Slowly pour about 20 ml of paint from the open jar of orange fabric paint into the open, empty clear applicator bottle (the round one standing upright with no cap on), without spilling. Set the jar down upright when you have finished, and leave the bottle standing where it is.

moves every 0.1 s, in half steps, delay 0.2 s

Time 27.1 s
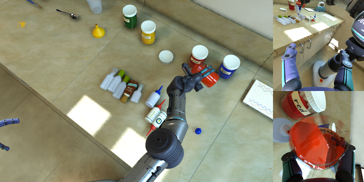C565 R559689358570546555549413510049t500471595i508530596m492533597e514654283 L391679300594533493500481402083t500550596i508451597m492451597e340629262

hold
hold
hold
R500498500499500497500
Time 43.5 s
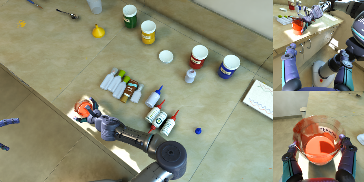C565 R444698328432546557563498577083t500453596i508547597m492548597e520664276 L391679300594533493500481402083t500550596i508451597m492451597e340629262

R541438467
R534440471
R525448478
R516464486
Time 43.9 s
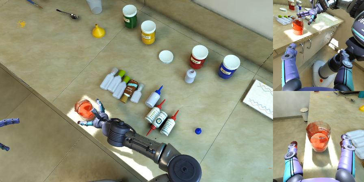C565 R453687321432546557564498577083t500450596i508550597m492549597e527657265 L391679300594533493500481402083t500550596i508451597m492451597e340629262

R510478492
R505488496
hold
hold
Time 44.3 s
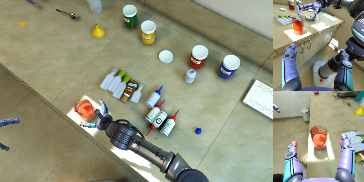C565 R457679317432546557564498577083t500450596i508550597m492549597e530656258 L391679300594533493500481402083t500550596i508451597m492451597e340629262

hold
hold
hold
hold
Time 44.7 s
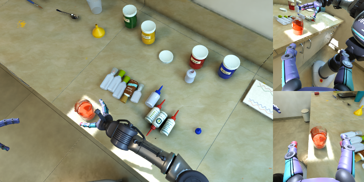C565 R457678317432546557564498577083t500450596i508550597m492549597e530656258 L391679300594533493500481402083t500550596i508451597m492451597e340629262

hold
hold
hold
hold
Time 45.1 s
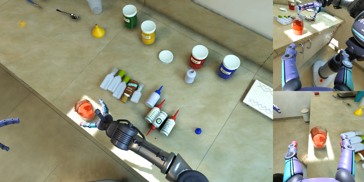C565 R457678317432546557564498577083t500450596i508550597m492549597e530656258 L391679300594533493500481402083t500550596i508451597m492451597e340629262

hold
hold
hold
hold
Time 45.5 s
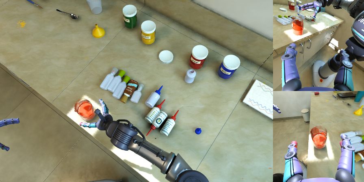C565 R457678317432546557564498577083t500450596i508550597m492549597e530656258 L391679300594533493500481402083t500550596i508451597m492451597e340629262

hold
hold
hold
hold
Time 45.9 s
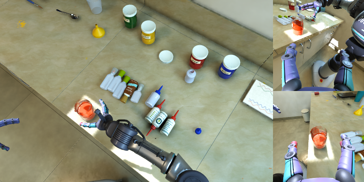C565 R457678317432546557564498577083t500450596i508550597m492549597e530656258 L391679300594533493500481402083t500550596i508451597m492451597e340629262

hold
hold
hold
hold
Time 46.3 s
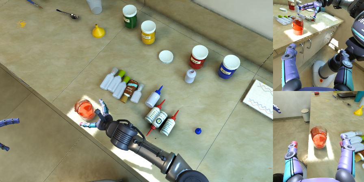C565 R457678317432546557564498577083t500450596i508550597m492549597e530656258 L391679300594533493500481402083t500550596i508451597m492451597e340629262

hold
hold
hold
hold
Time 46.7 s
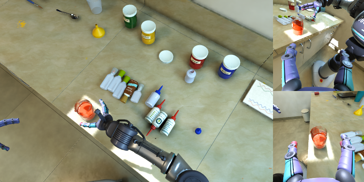C565 R457678317432546557564498577083t500450596i508550597m492549597e530656258 L391679300594533493500481402083t500550596i508451597m492451597e340629262

hold
hold
hold
hold
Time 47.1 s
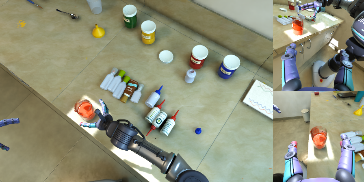C565 R457678317432546557564498577083t500450596i508550597m492549597e530656258 L391679300594533493500481402083t500550596i508451597m492451597e340629262

hold
hold
hold
hold
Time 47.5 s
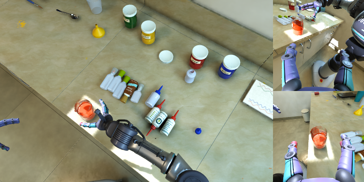C565 R457678317432546557564498577083t500450596i508550597m492549597e530656258 L391679300594533493500481402083t500550596i508451597m492451597e340629262

done
